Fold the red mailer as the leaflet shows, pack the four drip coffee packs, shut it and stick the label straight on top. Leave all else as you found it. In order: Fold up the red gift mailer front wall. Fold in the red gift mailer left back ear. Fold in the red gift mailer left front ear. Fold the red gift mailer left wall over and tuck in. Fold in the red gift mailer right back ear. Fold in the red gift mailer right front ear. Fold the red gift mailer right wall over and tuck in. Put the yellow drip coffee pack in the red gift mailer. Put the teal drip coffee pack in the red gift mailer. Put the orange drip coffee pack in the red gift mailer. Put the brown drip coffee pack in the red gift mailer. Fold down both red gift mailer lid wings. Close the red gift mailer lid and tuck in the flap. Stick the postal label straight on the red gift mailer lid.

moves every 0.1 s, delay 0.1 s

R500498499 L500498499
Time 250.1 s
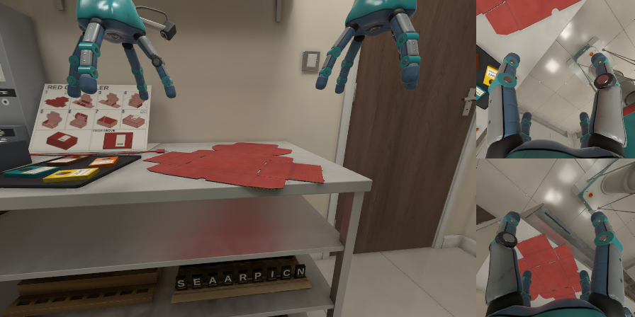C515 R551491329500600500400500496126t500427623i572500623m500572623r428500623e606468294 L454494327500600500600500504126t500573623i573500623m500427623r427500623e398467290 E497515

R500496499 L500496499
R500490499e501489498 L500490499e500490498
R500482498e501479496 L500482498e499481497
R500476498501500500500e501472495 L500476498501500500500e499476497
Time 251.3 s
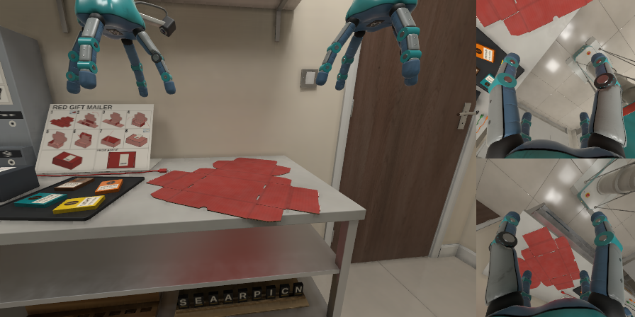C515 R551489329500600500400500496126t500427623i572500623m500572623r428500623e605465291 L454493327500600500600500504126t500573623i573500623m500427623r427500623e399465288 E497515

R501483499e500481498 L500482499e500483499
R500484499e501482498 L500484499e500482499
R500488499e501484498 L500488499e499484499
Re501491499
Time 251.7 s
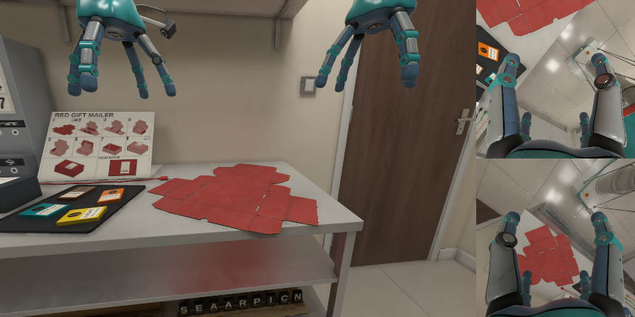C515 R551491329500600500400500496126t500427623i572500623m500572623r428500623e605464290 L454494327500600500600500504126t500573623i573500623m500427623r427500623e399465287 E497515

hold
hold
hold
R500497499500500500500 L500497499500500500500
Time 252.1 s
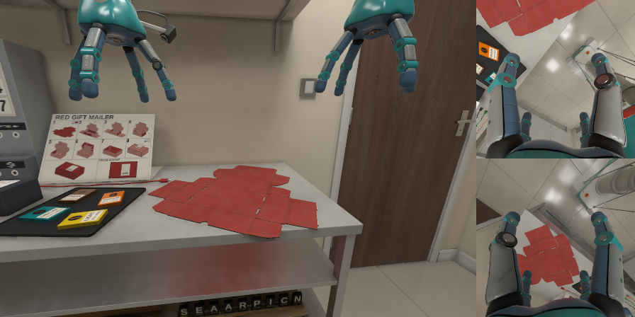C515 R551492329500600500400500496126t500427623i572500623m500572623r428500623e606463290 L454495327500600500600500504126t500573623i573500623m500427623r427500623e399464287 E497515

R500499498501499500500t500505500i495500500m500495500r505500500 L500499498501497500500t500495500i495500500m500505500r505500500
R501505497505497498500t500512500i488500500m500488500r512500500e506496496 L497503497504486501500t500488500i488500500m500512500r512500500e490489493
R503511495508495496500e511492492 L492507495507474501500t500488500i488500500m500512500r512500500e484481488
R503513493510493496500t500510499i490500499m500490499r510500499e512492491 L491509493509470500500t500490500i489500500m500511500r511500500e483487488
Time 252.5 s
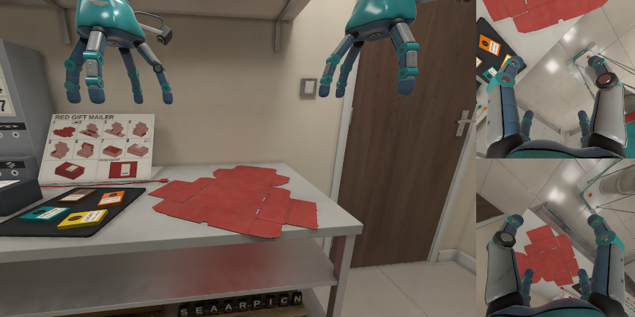C515 R551494329502600505400502493116t500435624i565500624m500565624r435500624e607463289 L453497327499600504598500519116t500565624i565500624m500435624r435500624e397463286 E497515

R503514494510492496500t500507499i490500499m500490499r510500499e511493491 L491510493510469500500t500493500i489500500m500511500r511500500
R503514495509492496500t500506500i489500500m500489500r511500500 L491510494510469499500t500495500i489500500m500511500r511500500
R503513495509491495500t500505500i488500500m500488500r512500500 L491511494510469497500t500495500i489500500m500511500r511500500
R503513495508491496500t500505500i487500500m500487500r513500500 L490510494510470496500t500495500i489500500m500511500r511500500
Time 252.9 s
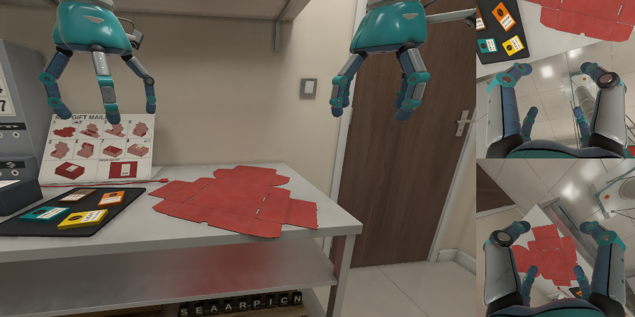C515 R552501327507598520402511482094t500444623i553500623m500553623r447500623e612460285 L449502325495598518579493561094t500556624i552500623m500448623r448500623e390459281 E497515

R503513495508491496500t500507500i488500500m500488500r512500500 L490510493510470495500t500493500i489500500m500511500r511500500
R504513495508490496500t500508500i488500500m500488500r512500500 L491511493511470494500t500492500i488500500m500512500r512500500
R503512495508490496500t500509500i495500500m500495500r505500500 L491511494511470493500t500491500i490500500m500510500r510500500
R503512495507490497500t500509500i495500500m500495500r505500500 L490511494511471491500t500491500i495500500m500505500r505500500
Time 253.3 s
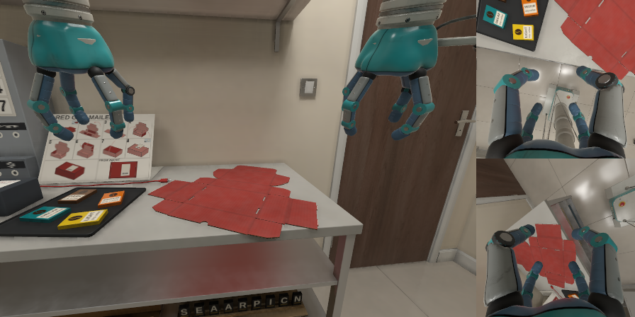C515 R554507326509594533407520470073t500452623i539500623m500539623r461500623e616463283 L445507323492595530543476587074t500548624i540500624m500460624r460500624e384461278 E497515

R503512495506490497500t500511500i497500500m500497500r503500500 L490511493511471490500t500491500i496500500m500504500r504500500
R503513495506490497500t500504500i491500499m500491499r509500499 L490511493511472489500t500496499i493500498m500507498r507500498
R503512495507489497500t500516496i473500491m500473491r527500491e509511494 L490512494510473487500t500485496i476500492m500524492r524500492
R503512495506488497500t500503499i496500499m500496499r504500499 L490512494510473486500t500497499i496500499m500504499r504500499e485515489
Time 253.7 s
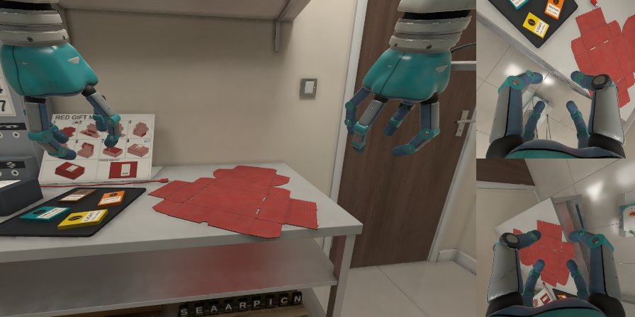C515 R555513324508590544414528458057t500462623i533500623m500533623r467500623e620465281 L440513320492590542498458591058t500539623i533500623m500467623r467500623e378465274 E497515

R504512496506489497500t500515496i486500495m500486495r514500495 L489512493510473485500t500487497i487500496m500513496r513500496e485518488
R503512496506489498500t500496502i514500504m500514504r486500504 L489512493510474483500t500503502i513500504m500487504r487500504e484516485
R503511495505488498500 L489512493509475482500
R503512495505488498500 L489512493508476481500i512500503m500488503r488500503
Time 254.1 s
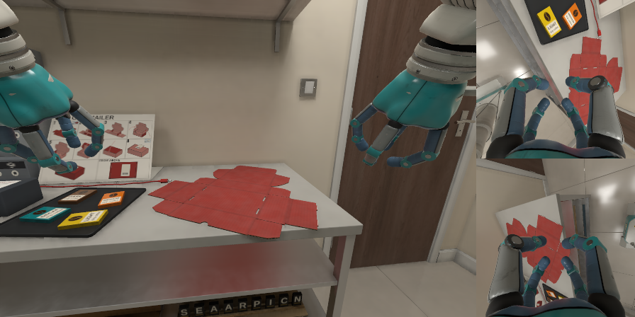C515 R556519323503585553424536446040t500471621i525500621m500525621r475500621e624469277 L436519318494585552453452574043t500530622i526500621m500474621r474500621e371472268 E497515

R503510496505489498500 L490511494507478482500
R502505497 L494507496504487489500
R501501499
hold
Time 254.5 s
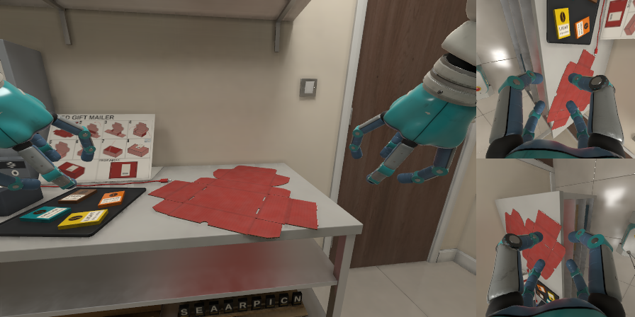C515 R557522322498582557432541439055t500466623i534500623m500534623r466500623e628472273 L432523316498582558427459555055t500535623i534500623m500466623r466500623e366477261 E497515

hold
L500498499500500500500
R500498499
R500497499
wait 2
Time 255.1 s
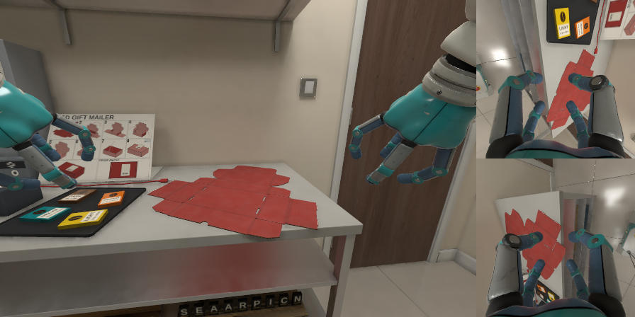C515 R557522322498582557431541439055t500466623i534500623m500534623r466500623e628472273 L432522316498582558427459555056t500535623i535500623m500465623r465500623e366477261 E497515

hold
B500500496
B500500490
L500499499 B500500485
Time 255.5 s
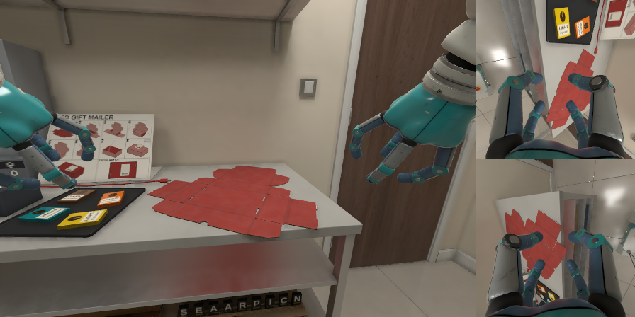C515 R557522322498582557431541439055t500466623i534500623m500534623r466500623e628472273 L432523316498582558427459555056t500535623i535500623m500465623r465500623e365477261 E497515

B501499488
B507499495
B519498498
B533498500
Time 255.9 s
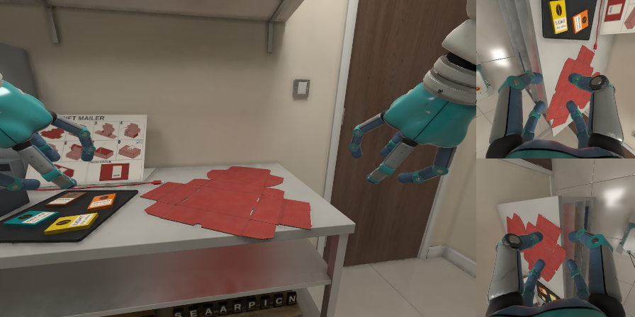C515 R557522322498582557431541440055t500466623i534500623m500534623r466500623e628472273 L432522316498582558427459555056t500535623i535500623m500465623r465500623e365477261 E497515

B545499505
B553499506
B557500506
B555500506
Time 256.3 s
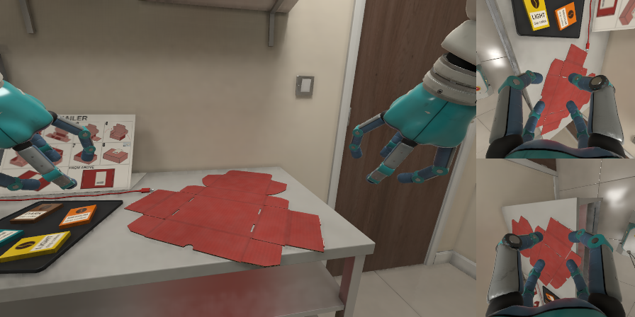C515 R557522322498582557431541439055t500466623i534500623m500534623r466500623e628472270 L432523316498582557427459555056t500535623i535500623m500465623r465500623e366477258 E497515

B550500505
B541500505
B528500505
B514500505
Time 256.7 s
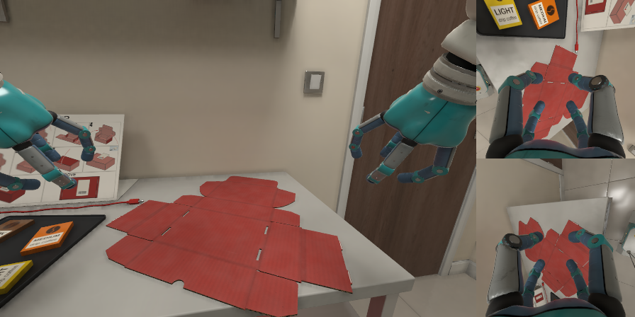C515 R557522321498582557431540439055t500466623i534500623m500534623r466500623e628471271 L432523316498582557427460555056t500535623i535500623m500465623r465500623e366477259 E497515

B504501512
B500501525
R499498500500499500500 L499499499 B499502536
B499502538
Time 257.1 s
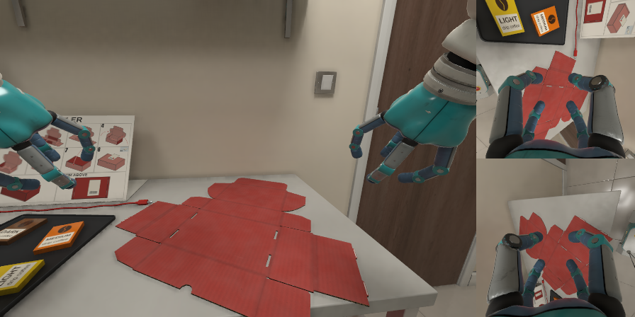C515 R557522322498582557432541439055t500466623i534500623m500534623r466500623e629472272 L432522316498582558427459555056t500535623i535500623m500465623r465500623e366477264 E497515

B500503527
R501499499
R502499498 L502498500
L501498499
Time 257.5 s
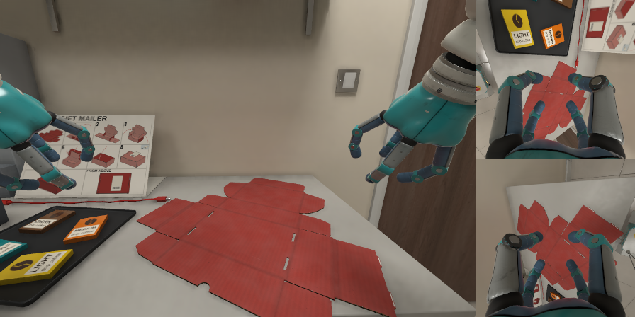C515 R557522322498582557432540439055t500466623i534500623m500534623r465500623e628472273 L432523316498582557427459555056t500535623i535500623m500465623r465500623e365477261 E497515

hold
hold
hold
hold
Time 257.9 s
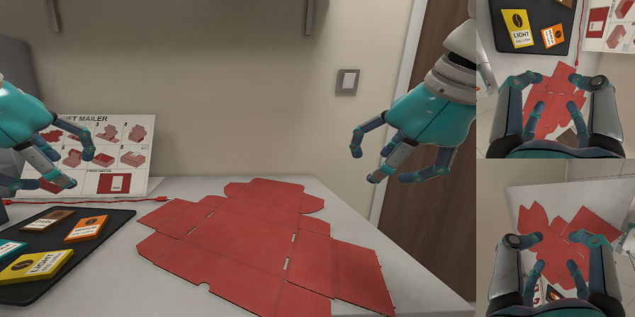C515 R557522321498582557432540439055t500466623i534500623m500534623r465500623e628471273 L432523317498582558427459555056t500535623i535500623m500465623r465500623e366477261 E497515

B500500500 E501507
E504527
E508551
E511564
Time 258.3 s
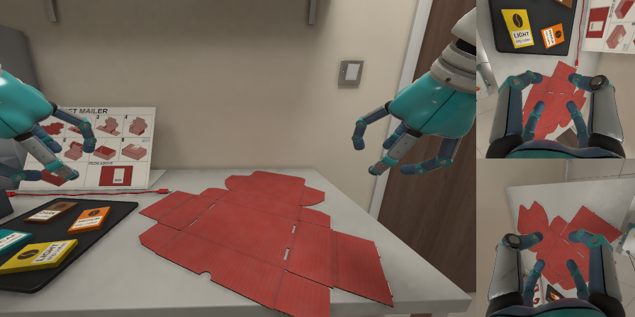C518 R558521321498582557431540439055t500466623i534500623m500534623r465500623e629470272 L433521317498582558427459556056t500535623i535500623m500465623r465500623e366476262 E498518

E509557
hold
hold
hold
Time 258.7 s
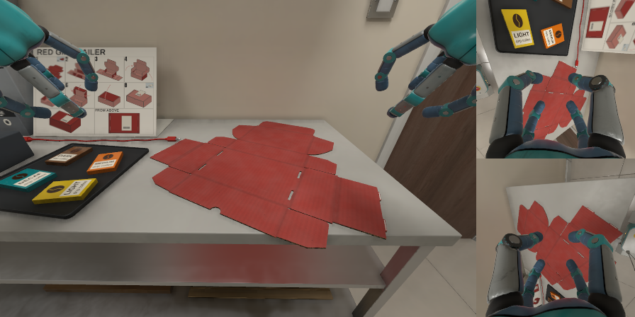C531 R561516319500582557429540442055t500466623i534500623m500534623r465500623e630465268 L436516320500582558429459558056t500535623i535500623m500465623r465500623e367471267 E500531

hold
hold
hold
hold
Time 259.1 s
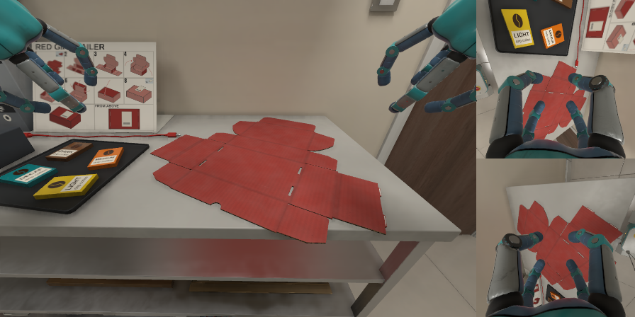C532 R561515319500582557429540442055t500466623i534500623m500534623r465500623e630465268 L436516320500582558429459558056t500535623i535500623m500465623r465500623e367470268 E500532

B504500500
B514500500
B525500499
B529500496
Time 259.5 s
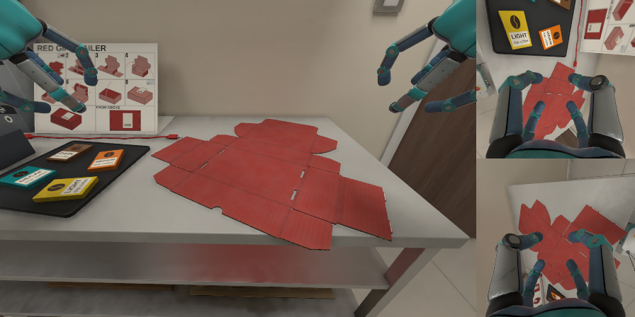C531 R562515319500582557429541442055t500466623i534500623m500534623r465500623e630465267 L436516320500581558429459558056t500535623i535500623m500465623r465500623e367471267 E500532

B523499495
hold
hold
hold
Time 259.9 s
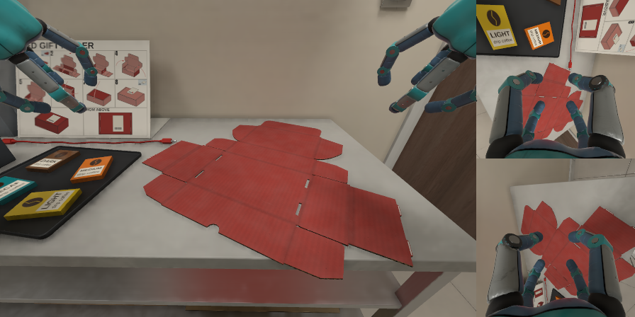C532 R562516319500582557429540442055t500466623i534500623m500534623r465500623e630465267 L436516320500582557429460558056t500535623i535500623m500465623r465500623e367470267 E500532

hold
hold
hold
hold
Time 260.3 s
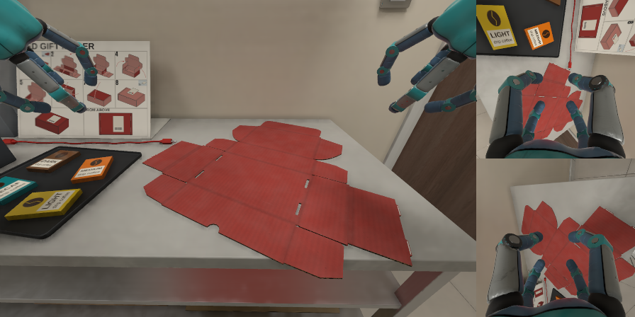C532 R561516319500582557429540442055t500466623i534500623m500534623r465500623e630465267 L436516320500582557429459558056t500535623i535500623m500465623r465500623e367470267 E500532

hold
hold
hold
R503511503500505500500 L511509520500505500500 B500500500
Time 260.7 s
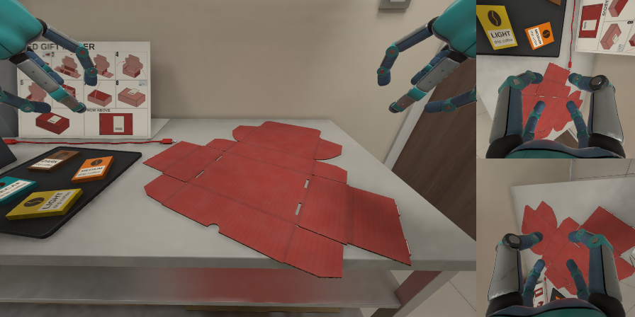C532 R561516319500582557429540442055t500466623i534500623m500534623r465500623e630465268 L436516320500582558429459558056t500535623i535500623m500465623r465500623e367470268 E500532

R506523507500511500500 L522520543499509500500
R507529510499512500500 L526526552499511500500
R507528509499512500500 L525525551500511500500e526517524
R507526507500513500500 L525523549500511500500
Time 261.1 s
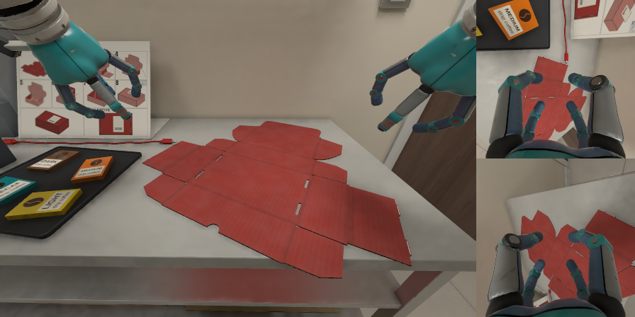C532 R564526322508583555422540452055t500466623i534500623m500535623r465500623e628471270 L446525337508583556438461568056t500535623i535500623m500465623r465500623e374477275 E500532

R507526508500512501500 L526522550500512501500
R507528509499512501500 L526524551500512501500
R507527508499512500500e490515508 L525523551500511500500
R506526507500511500500 L524522548500510500500
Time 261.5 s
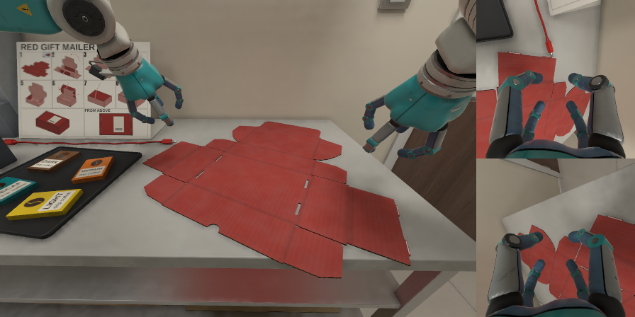C532 R567539326518584552414539468055t500466623i534500623m500535623r465500623e625480273 L457537360516583553451461578056t500535623i535500623m500465623r465500623e389484286 E500532

R505525507500510500500 L523521546500510500500
R504525504499507500500 L520526539500509500500
R502525502500504500500 L516532531500507500500
R500519500 L510528520501504500500
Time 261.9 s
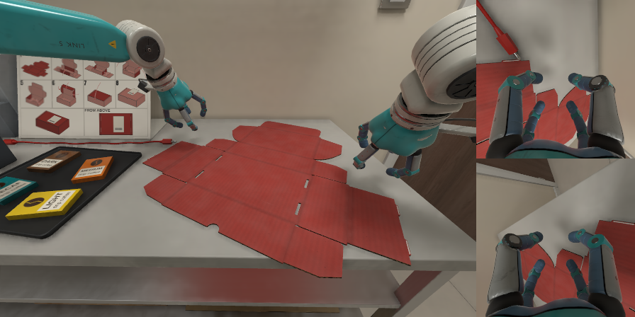C532 R570550329525584548410539479055t500466623i534500623m500535623r465500623e621486276 L466549379523584548462462584056t500535623i535500623m500465623r465500623e410490294 E500532

R500507499 L505512508501502500500
L501501501
hold
hold
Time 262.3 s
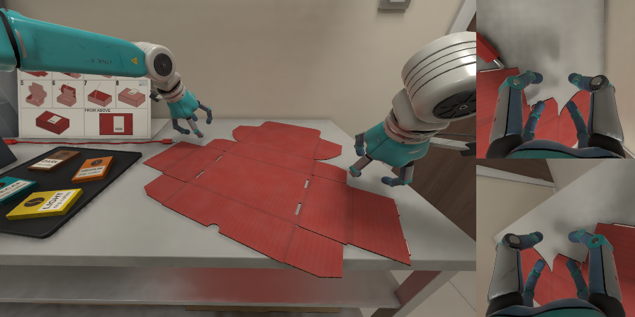C532 R570554329525584549410539480055t500466623i534500623m500535623r465500623e620490276 L468554382525584548465462585056t500535623i535500623m500465623r465500623e421494295 E500532

hold
R500499499
L500497498
hold
hold
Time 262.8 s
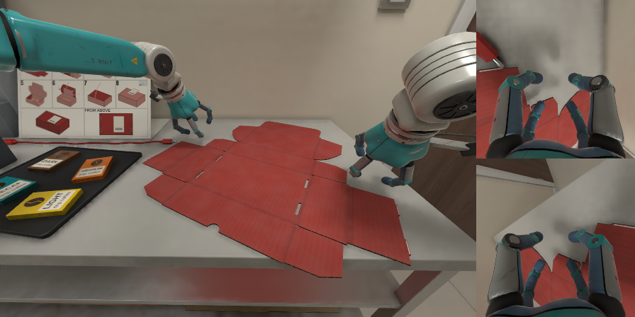C532 R570554329525584549410539480055t500466623i534500623m500535623r465500623e620490276 L469554382525584548465461585056t500535623i535500623m500465623r465500623e421494295 E500532

hold
R502507501 L501507500
R503515502 L502516501
R502515501 L502516500500500499500
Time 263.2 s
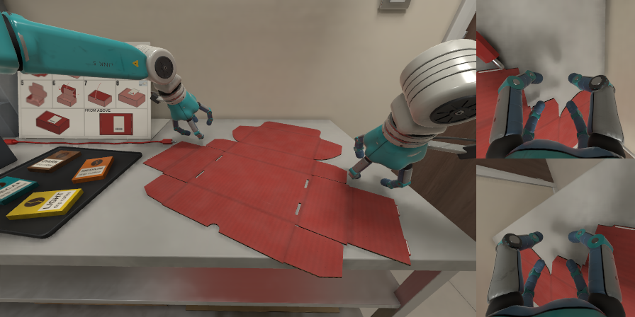C532 R570557330525584548410539480055t500466623i534500623m500535623r465500623e620491276 L469557382525584548465462585056t500535623i535500623m500465623r465500623e422494295 E500532

R500510499 L500509499
R499506498
L499503499
Ri504500501m500504501
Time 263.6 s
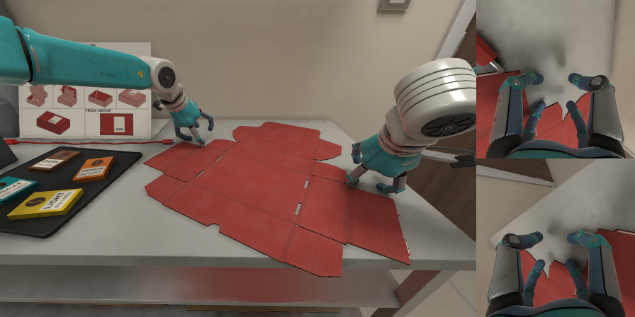C532 R570560330525584549410539480052t500466623i531500622m500531622r465500623e620493276 L469560383526584549464461585054t500535623i533500623m500467623r465500623e424497294 E500532

Ri505500502m500505502 Li502500501m500498501
R500504498i506500502m500506502 L499502499i503500501m500497501
R498503494 L498502495
R496501490i507500502m500507502e500499501 L496502491i504500501
R496501490i509500502m500509502 L494502490500499501500m500496501
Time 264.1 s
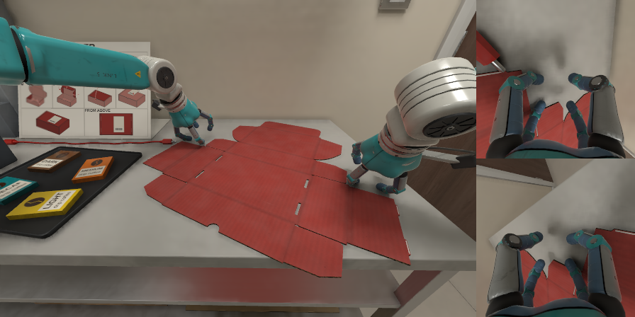C532 R570560329525584549410539480051t500466623i531500622m500531622r465500623e620493275 L469560382526583549464461585054t500535623i533500623m500467623r465500623e423497294 E500532

R498501493500499500500i509500502m500509502 L494502490i505500501m500495501
R499502495499497500500i509500502m500509502 L494502487499498500500
R499503496499496500500i509500502 L492502484499496500500i505500501m500494501
R499503495499496500500m500509502 L490503479500495500500i506500501
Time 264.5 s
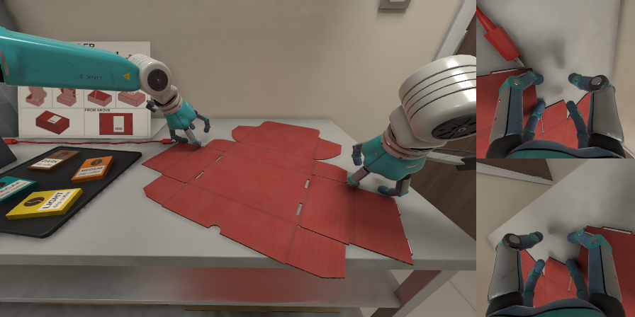C532 R569559327524584550411539477054t500466623i533500623m500533623r465500623e620492275 L466560377524584549462461584054t500535623i533500623m500467623r465500623e415497293 E500532

R499503494499495500500 L489503475500494500500m500494501
R499503494499493500500i509500501m500509501 L487503472499493500500i506500501
R498503493499492500500i510500501m500509501 L486503468499493500500i506500501m500493501e472499490
R497503493499492500500m500509501 L486503464499492501500
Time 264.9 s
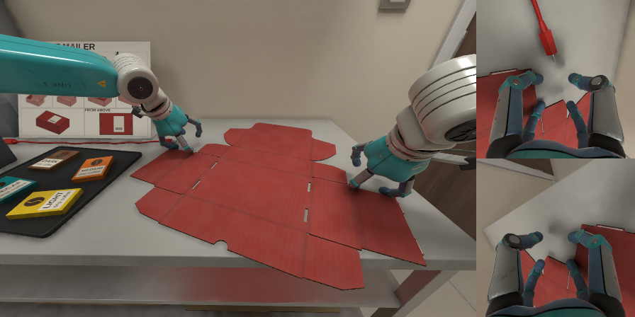C532 R568559326519584551413538470055t500466623i534500623m500534623r465500623e622491274 L462559367520583552454461580054t500535623i533500623m500467623r465500623e404497290 E500532

R496504493500492500500m500509501 L485504462499491501500i506500501
R496504492500491500500 L485504461499491500500i506500501m500493501
R495504492499491500500 L485504460500491500500
R494504493499491500500 L486504460500491500500
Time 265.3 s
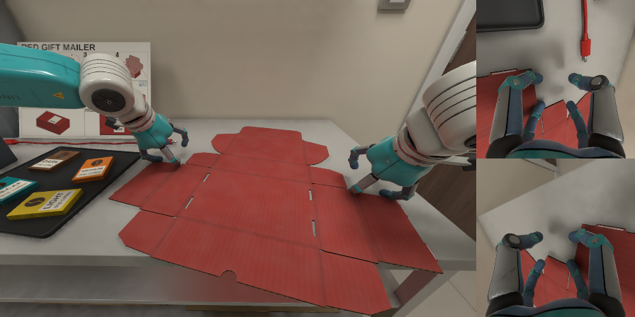C532 R566559324513583554417539459056t500466623i535500623m500535623r465500623e624491273 L456559351513583554445461574055t500535623i534500623m500466623r465500623e392498284 E500532

R493504493499491500500 L487505460499491500500
R493504493499491500500 L488505461499492501500m500493501e484505486
R493504493499492500500 L489505463499492501500i507500501e486504487
R493504493500493500500 L490504467499493500500
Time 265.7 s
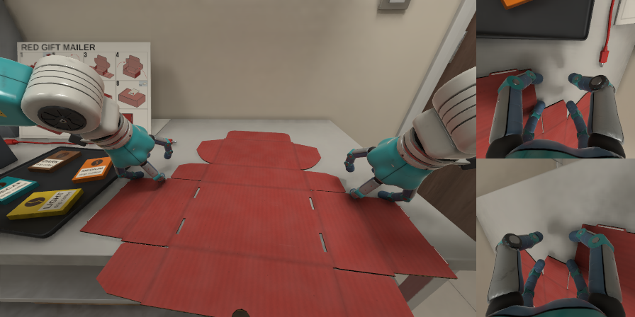C532 R564559323506584555423539449056t500466623i536500623m500535623r465500623e625490272 L451559335506583555436461566055t500535623i534500623m500466623r465500623e383500278 E500532

R493504494500494500500 L491504470499494500500
R494504494499495500500i506500502 L492505475499495501500
R495504495499496500500 L494505480499496501500i507500502
R496504496499497501500 L496505485499497501500m500492502
